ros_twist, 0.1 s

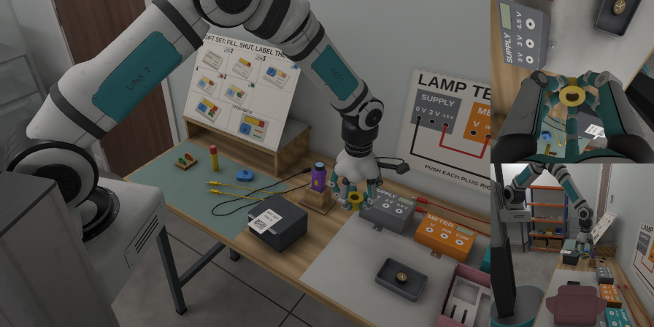R 474 -431 942, 4 -4 -100, -50 87 -6, 36, tips 0 -26 147, 25 -8 146, 15 21 147, -15 21 147, -25 -8 146. Camera -288 -437 1601, 75 28 -59, 31 -95 -6

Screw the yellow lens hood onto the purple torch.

twist: {linear: {x: 0.102, y: 0.076, z: 0.132}, angular: {x: -0.48, y: -0.47, z: 0.17}}
gripper: {position: 0.021}
thumb: {thumb_x: 0.000, thumb_y: 0.000, thumb_z: 0.000}
index: {index_x: 0.000, index_y: 0.000, index_z: 0.000}
middle: {middle_x: 0.000, middle_y: 0.000, middle_z: 0.000}
ring: {ring_x: 0.000, ring_y: 0.000, ring_z: 0.000}
little: {little_x: 0.000, little_y: 0.000, little_z: 0.000}
